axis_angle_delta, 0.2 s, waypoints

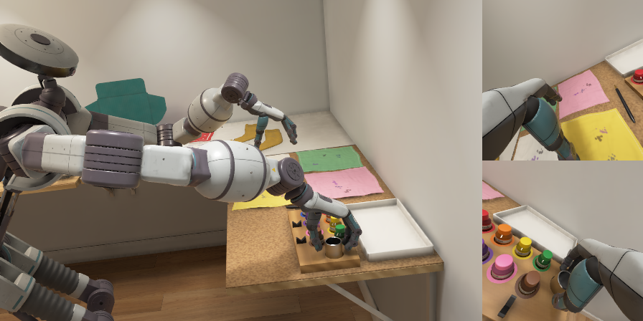R 842 -488 59, 1 0 -100, 98 -21 1, 56, tips 21 20 153, 30 96 154, 5 97 155. L 854 47 187, 0 0 -100, -100 0 0, 119, tips 22 14 152, 30 -130 154, 6 -130 154. Base. Camera 414 -1594 759, 17 92 -34, 97 -23 -13

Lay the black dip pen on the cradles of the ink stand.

right position: 0.0 0.0 0.6; gripper: 5.6; thumb: 0.0 -0.1 0.0; index: 0.0 0.0 0.0; middle: 0.0 0.0 0.0
left position: 0.0 0.0 0.0
